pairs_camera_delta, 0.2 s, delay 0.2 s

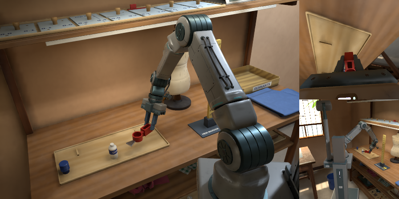R -1 124 1134, -21 96 21, 75 29 -60, 27. Base. Camera 1533, -6 -87 -48

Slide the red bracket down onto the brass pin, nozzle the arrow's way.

position x=+66 y=-60 z=-56 rotation rx=-1.1 ry=-21.3 rz=-11.7 grip=-10 | base forward=+0 left=+0 turn_left=+0.0
